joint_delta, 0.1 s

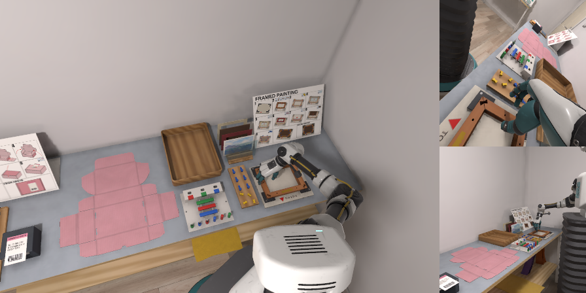R joints -8 60 85 94 -70 -78, 327 -487 92, -2 -6 -100, 43 90 -7, 46, tips 15 12 126, 22 84 127, 5 62 118, -10 40 66, -22 39 60. Torso joints 451. Base. Camera 40 169 1292, 40 -42 -82, -66 -75 6

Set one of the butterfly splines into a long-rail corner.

R500500500500500500522t500477497i494521497m501481461r500500500l500500500 B500500500
